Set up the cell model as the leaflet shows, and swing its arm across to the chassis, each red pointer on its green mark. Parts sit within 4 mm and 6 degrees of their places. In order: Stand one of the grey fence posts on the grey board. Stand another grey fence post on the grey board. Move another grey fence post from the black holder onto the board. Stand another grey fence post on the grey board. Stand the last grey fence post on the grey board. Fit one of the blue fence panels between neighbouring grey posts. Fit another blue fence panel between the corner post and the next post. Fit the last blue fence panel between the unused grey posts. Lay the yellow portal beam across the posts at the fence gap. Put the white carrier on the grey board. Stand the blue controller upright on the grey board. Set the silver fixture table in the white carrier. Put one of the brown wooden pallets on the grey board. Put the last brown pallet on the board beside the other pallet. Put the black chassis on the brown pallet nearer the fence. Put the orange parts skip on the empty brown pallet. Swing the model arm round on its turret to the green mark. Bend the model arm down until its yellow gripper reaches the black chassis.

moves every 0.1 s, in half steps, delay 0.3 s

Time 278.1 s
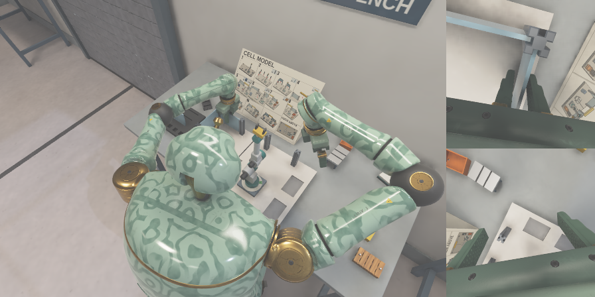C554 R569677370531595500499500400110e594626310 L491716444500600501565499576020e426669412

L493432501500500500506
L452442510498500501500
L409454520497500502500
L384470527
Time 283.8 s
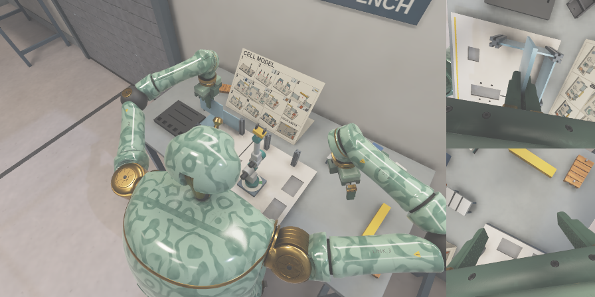C554 R583677341531595500499500400110e602633278 L475683434495600501565503576003e408647411

L611498441502500499500
L611498441
L610496440503500498500
L610496440
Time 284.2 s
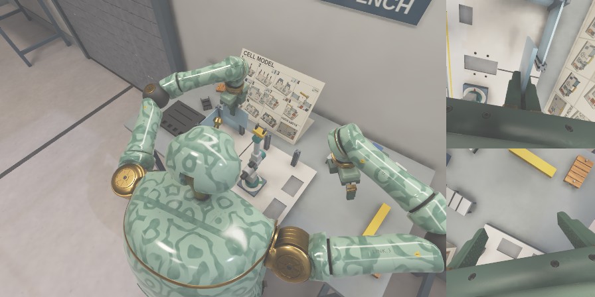C554 R583677341531595500499500400110e602633278 L500682420495600502565502576003e429643411

L611496441
L611500441502500499500
L604506445504500499500
L575522460
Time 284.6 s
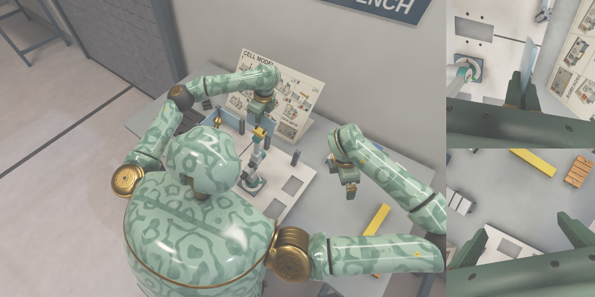C554 R583677341531595500499500400110e602633279 L524682408495600503565501576003e453641403

L541534478
L517526492
hold
hold
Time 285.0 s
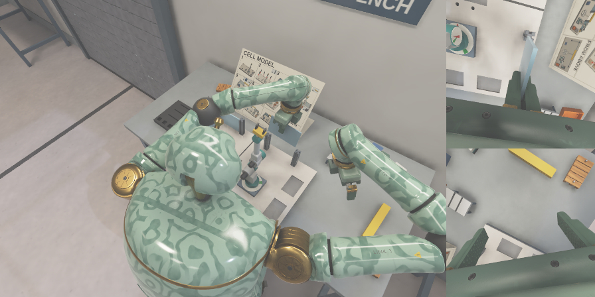C554 R583677341531595500499500400110e602633279 L543684398494600504565501576003e474642388

hold
hold
hold
L497500500
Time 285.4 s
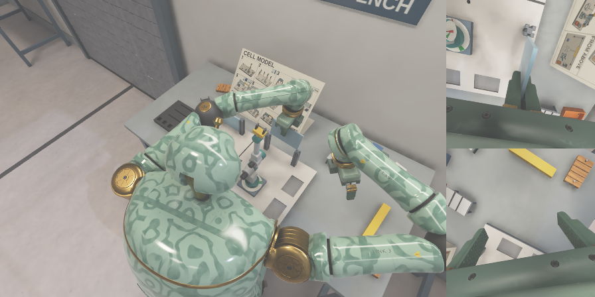C554 R583677341531595500499500400110e602633278 L545687397495600504565500576003e476644387

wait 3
L498500501
L498504504
L496508505
L498508504
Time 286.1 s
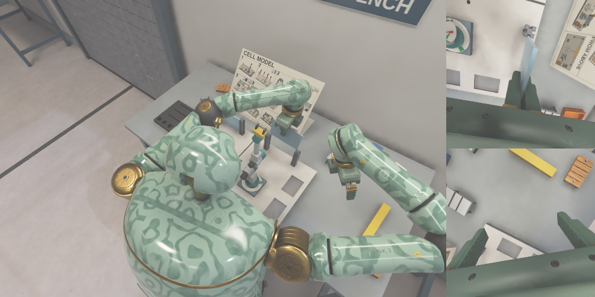C554 R583677341531595500499500400110e602633278 L545688397495600504565500576003e476644387

L498508501
L499510498
L498510501
L502506499
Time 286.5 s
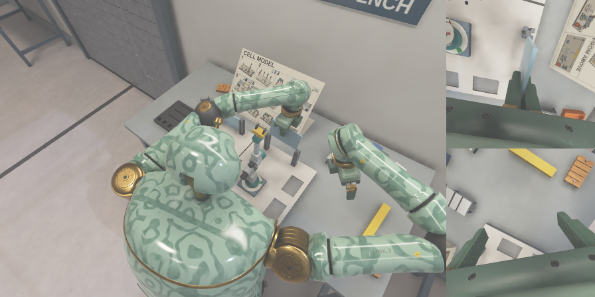C554 R583677341531595500499500400110e602633278 L544689398495600504565500576003e476646388

L504504495
L502506496498500497500
L497506500495500494500
L495506504495500494500
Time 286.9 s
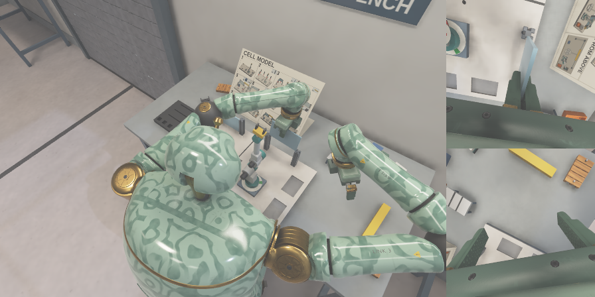C554 R583677341531595500499500400110e602633278 L544691398495600504565500576003e476647388

L497508502496500495500
L497510500498500497500
L497506500
hold
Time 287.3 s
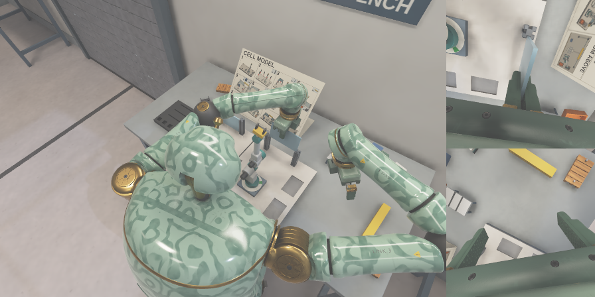C554 R583677341531595500499500400110e602633278 L544693398499600502565500576003e474648390

hold
hold
hold
L499540498
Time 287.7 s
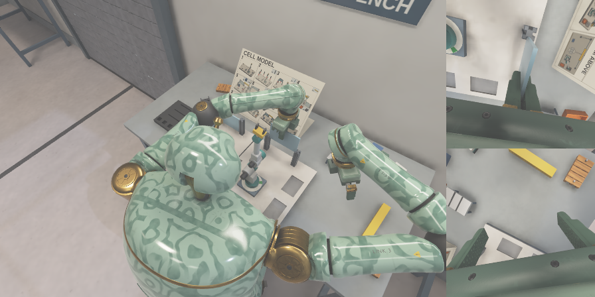C554 R583677341531595500499500400110e602633278 L544695398500600501565500576003e472650392

L499580498
L500590500
L498578501
L499556498
L499532498
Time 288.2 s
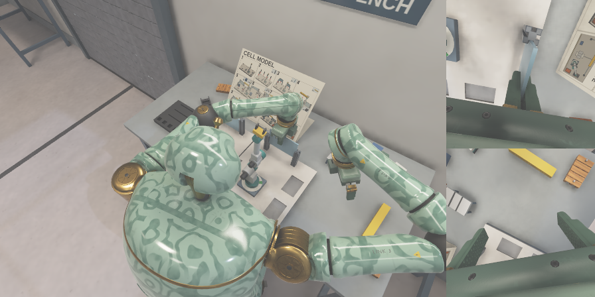C554 R583677341531595500499500400110e602633278 L544706398500600500565500576003e472655393

L499512498
hold
hold
L499504498498500501517
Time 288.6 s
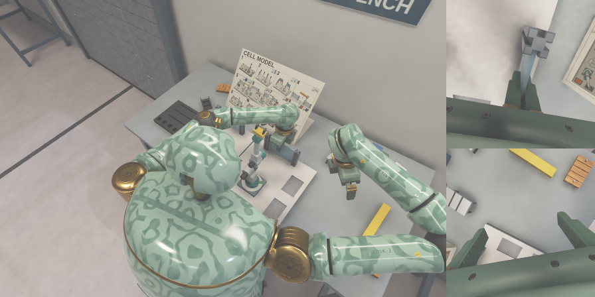C554 R583677341531595500499500400110e602633278 L544716398500600501565499576003e472663393

L499502498
hold
L500496500
hold
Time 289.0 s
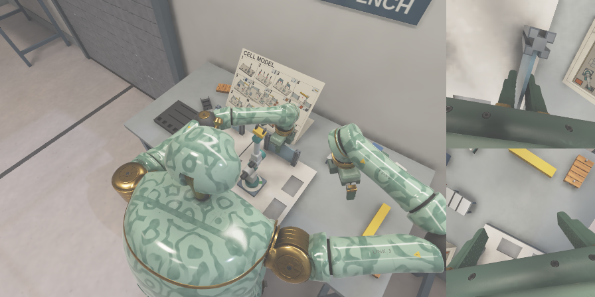C554 R583677341531595500499500400110e602633278 L544717398500600500565500576020e472663393

hold
hold
hold
L499498498
R505500496500504500460 L499494498
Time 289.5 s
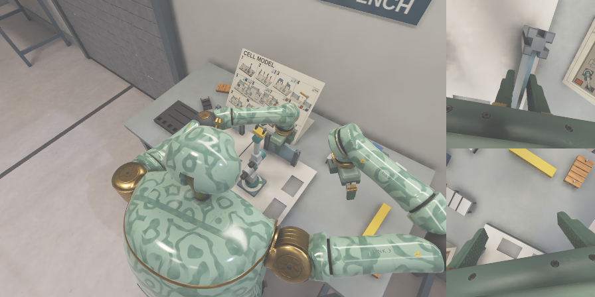C554 R583677341531595500499500400110e602633278 L544716399500600500565500576020e472663393

R535500490500528500460 L499466498
R568498483499554498460 L500436500
R582498479499564498473 L500422500
R585500479499566498500 L499420498
R584500481499566498500 L499424498
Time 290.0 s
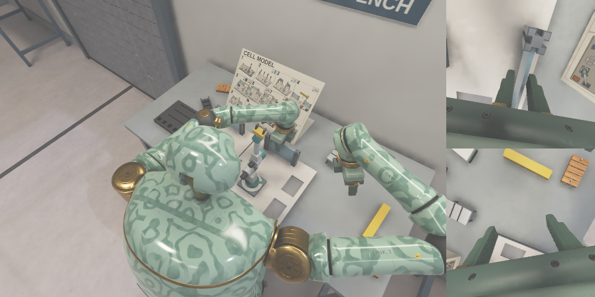C554 R588677340530595495484500401068e603634277 L544711398500600500565500576020e472661393

R581498480498566497500 L500434500
R581500480498566497500 L500460500
R581502480499566496500
R579514481499566496500
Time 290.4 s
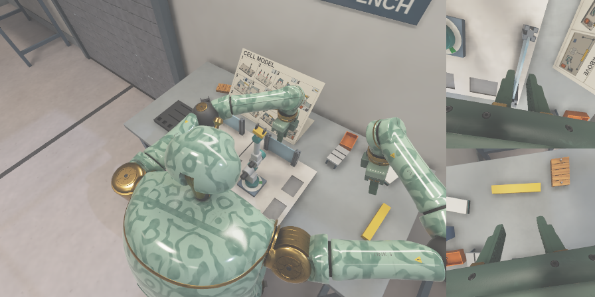C554 R607677335524595480438499422050e603636274 L544694398500600500565500576020e472651392

R572528485498566497500
R556548487498566497500
R540566489498566497500
R521578494499566498500
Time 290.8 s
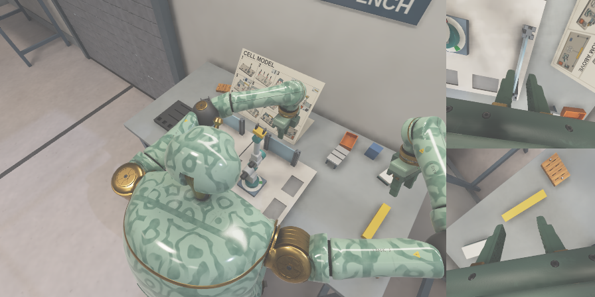C554 R625680331512595470407500462050e603637276 L544691398500600500565500576020e473648391

R505584496499568498500
R497584500499566498500
R496584501499566498500
R494584502499566498500
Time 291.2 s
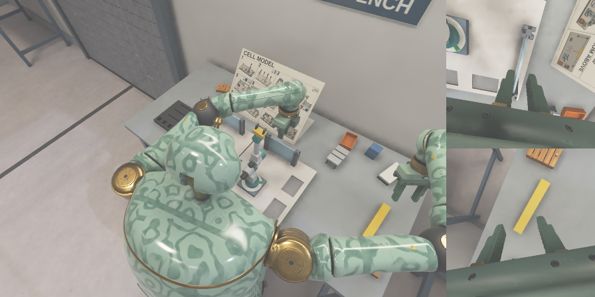C554 R632695330495594467401499512050e605644280 L544691398500600500565500576020e473648391

R494584502502562499500
R496572501502544499500
R498552501502524499500
R498526501502510499500 L497498500
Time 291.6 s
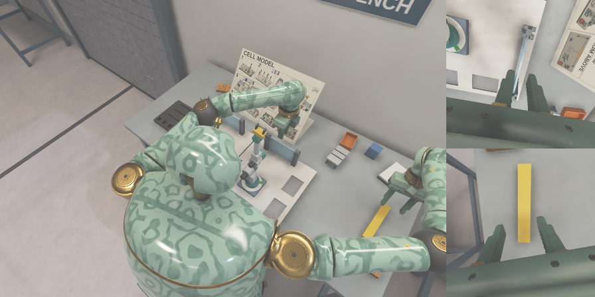C554 R631714330480594472419500558050e607654282 L544691398500600500565500576020e473648391

hold
hold
hold
R488522491502498503500
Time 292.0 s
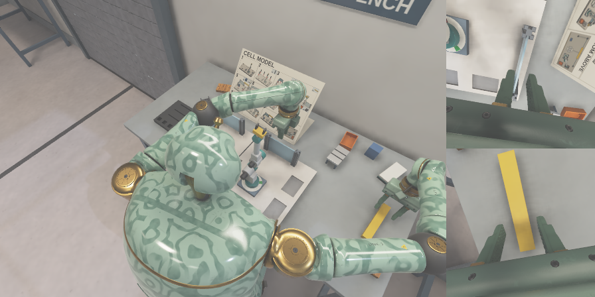C554 R631724331476594476430500571050e607659282 L544691398500600500565500576020e473648391

R481542485
R487534487501498502500
R495518496501498502471
R497510500
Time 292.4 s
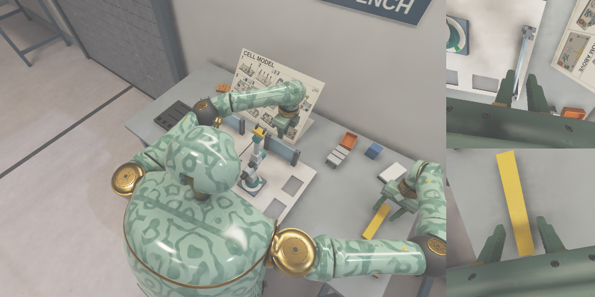C554 R629727329475594477429499570050e607660281 L544691398500600500565500576020e473648391

R499506498
R499504498
hold
hold
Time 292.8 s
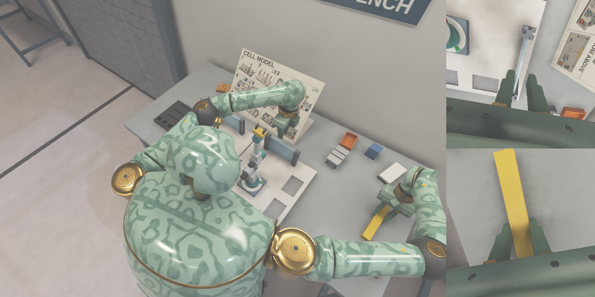C554 R628731329474594477428498570028e607662279 L544691398500600500565500576020e473648391

R497458500500510500500 L452498497
R498410501500520500500 L401498490
R492382503500526500500 L375496489
R488380507500530500500 L372498488
R473390521498532501500 L376498487
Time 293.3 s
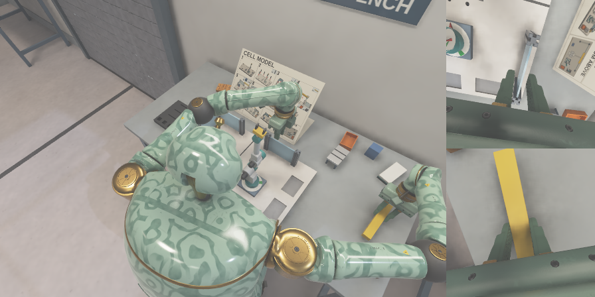C554 R628725329473594478432498574028e607661278 L537692398500600501565499576020e468648395

R451404541498532501500 L376498487
R428434561497532500500 L373498490
R412464573497532500500 L372500488
R406484581498532501500 L373500487
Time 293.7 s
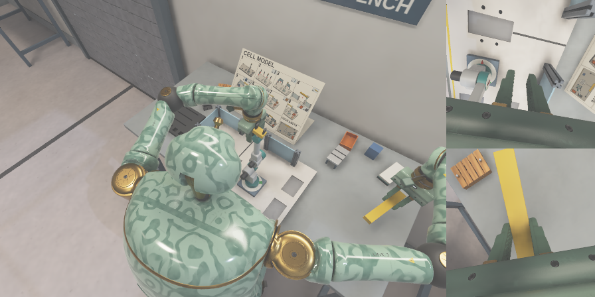C554 R624701332469594486451497587028e607655275 L510691395501600501565498576020e442646409

R406494581501532502500 L376498487
R405496579501532502500 L376498487
R403496580500534500500e498506550 L376498487
R404496582500534500500 L390498489
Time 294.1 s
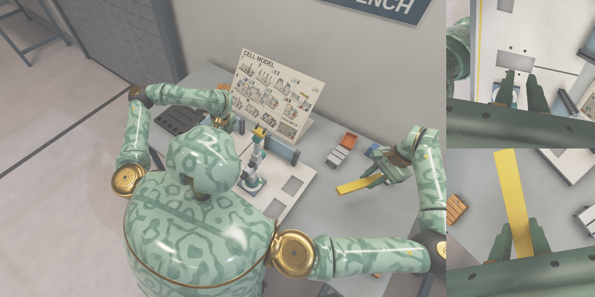C554 R604694349467594492474499597028e607654281 L482691393501600501565498576020e416645412

R404496582501532502500 L411498490
R407496582501532502500 L448500495
R405496584500534500500 L480500498
R407498582500532500500
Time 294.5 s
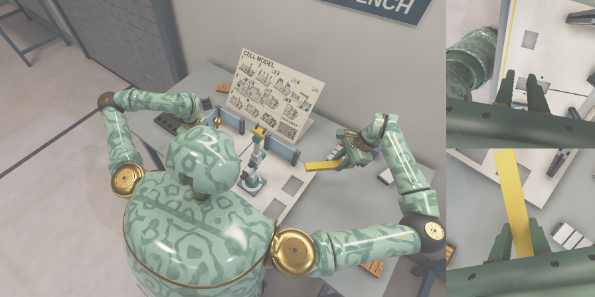C554 R583693366467594500499499600028e606655293 L458691390501600501565499576020e389646406

R406498581501532502500
R404496582501534502500 L499498498
R404496582502534499500
R407498582502532499500
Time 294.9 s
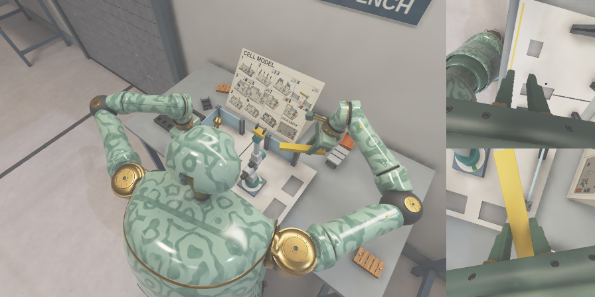C554 R562692384467594508523500597028e602658310 L453692390500600501565500576020e383647403

R405498584503532500500
R405500584503532500500
R410504580503532500500
R436520558502524499500
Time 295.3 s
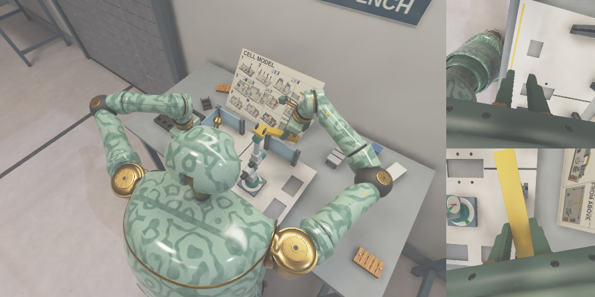C554 R541692402470594516547500588028e592659329 L453691390500600501565500576020e383647403

R463534534502514499500
R485526514503508500500
hold
R500500500
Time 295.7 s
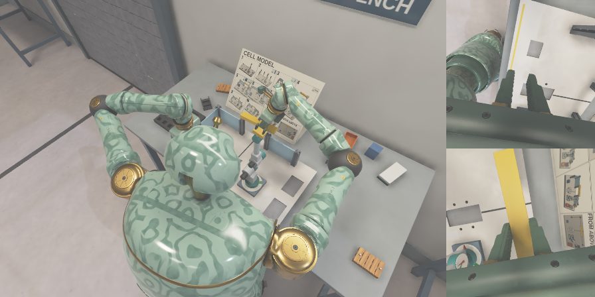C554 R524695416474594521564500577028e578660344 L453691390500600500565500576020e383647403

hold
hold
R499502498
R496506498
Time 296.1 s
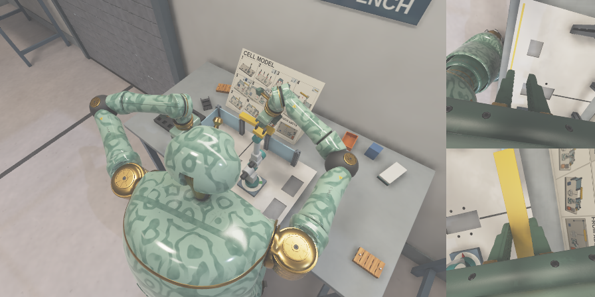C554 R523697418474594523565499576028e576662345 L453691390500600500565500576020e383647403

R493508498
R492508499501500502500
R494508499
R497510500
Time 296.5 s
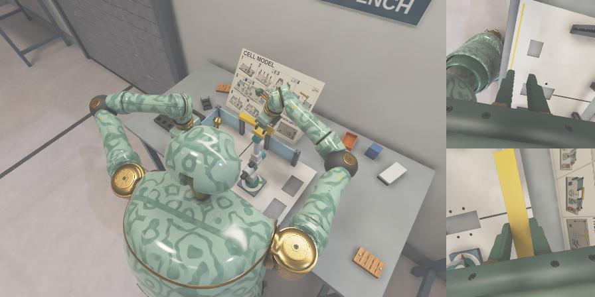C554 R523698417474594523565499576028e576663345 L453691390500600500565500576020e383647403

R499510498
R499510498
R499510498502500499500
R500510500
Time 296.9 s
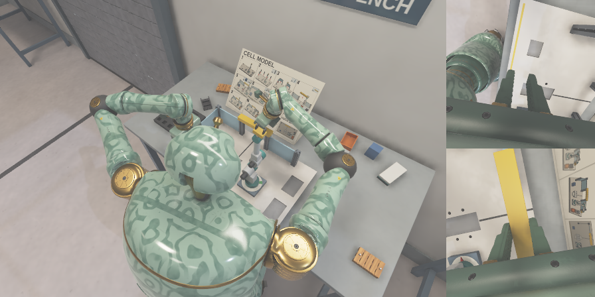C554 R522701418474594523565499576028e576665345 L453691390500600500565500576020e383647403

R502508499
hold
hold
R499504498497500500517
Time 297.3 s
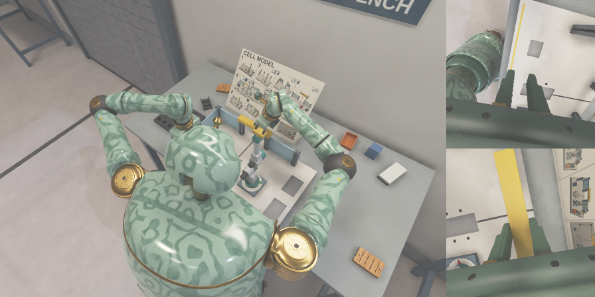C554 R522702418474593525565498576028e576666345 L453691390500600501565500576020e383647403

R499502498
R500500500
hold
hold
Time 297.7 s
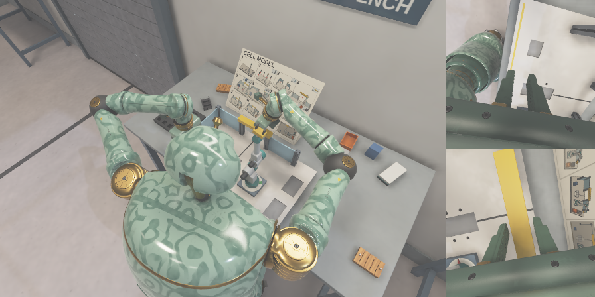C554 R522703418474593524565499576045e576666345 L453691390500600500565500576020e383647403

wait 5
R499498498
hold
hold
R500474497
R508450494499498498528
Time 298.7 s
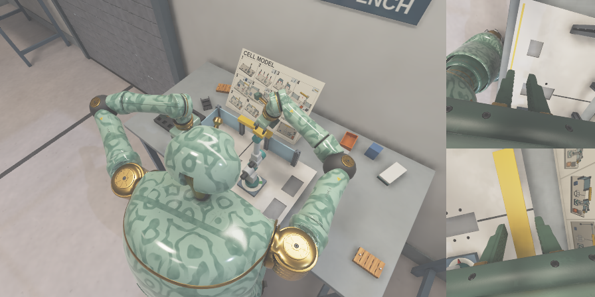C554 R522703418474594524565499576045e576666345 L453691390500600500565500576020e383647403

R545446480494488492500
R589456464489476486500
R616472453487472483500
R623490450488470481500
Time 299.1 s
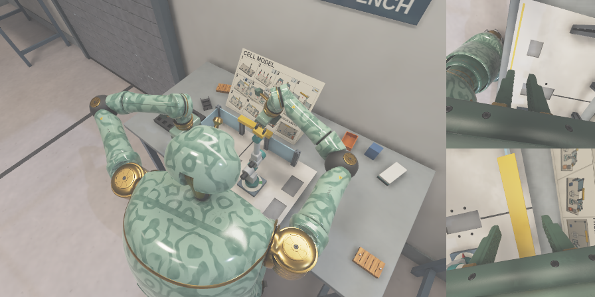C554 R524696416475594522564499577073e576662345 L453691390500600500565500576020e383647403

R624498451487470480500
R626500450488472479500
R626500450490472477500
R626500450490470477500
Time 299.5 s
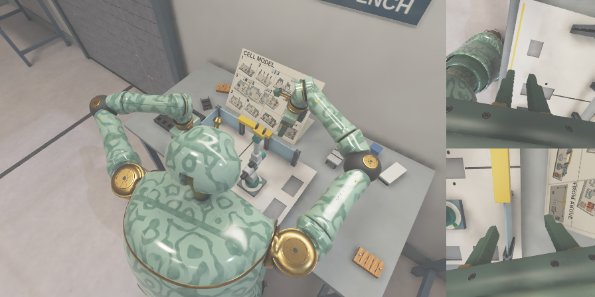C554 R545691408483598511548498588073e585652337 L453691390500600500565500576020e383647403

R627500452493470478500
R627500452494472476500
R627500452494472476500
R627500455497470477500
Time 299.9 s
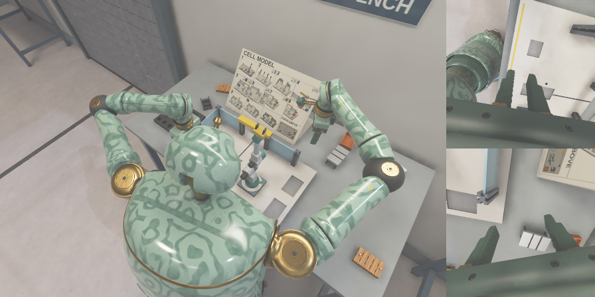C554 R577691397500600501524499597073e592646327 L453691390500600500565500576020e383647403

R625500456499470476500
R627500455499470476500
R625498456502472476500
R626500457503472475500
